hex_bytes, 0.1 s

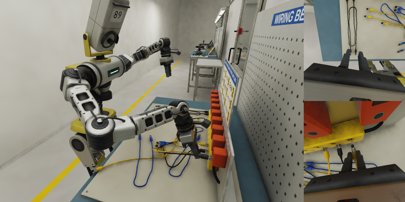R 185 456 549, 41 91 -12, -30 0 -95, 14. L 115 268 1119, 17 98 -10, -50 0 -87, 24. Base. Camera 530, 0 38 92, 100 0 0

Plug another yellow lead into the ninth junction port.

800800800800800800FF9800800800800800800C75800800800
